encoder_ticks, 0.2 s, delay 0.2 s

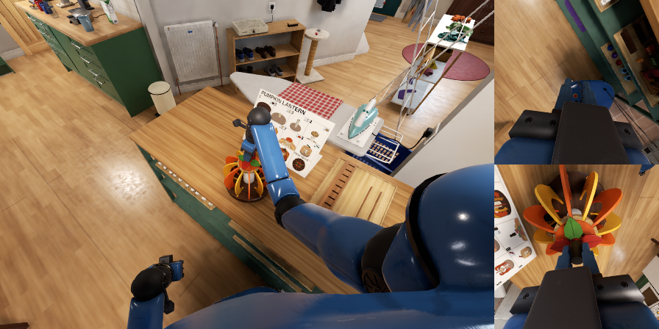R joints 0 30 85 7 -107 139, 625 -194 1070, 13 11 -99, -68 73 0, 24. L joints -10 -31 128 0 -74 0, 322 173 949, 37 -7 -93, -18 -98 0, 22. Torso joints 823. Base. Camera 101 -22 1741, 58 -18 -80, -30 -95 0
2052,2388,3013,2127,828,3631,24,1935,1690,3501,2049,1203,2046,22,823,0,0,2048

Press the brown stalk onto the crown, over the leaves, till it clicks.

2053,2386,2989,2126,852,3628,0,1935,1695,3498,2049,1200,2046,22,823,0,0,2048
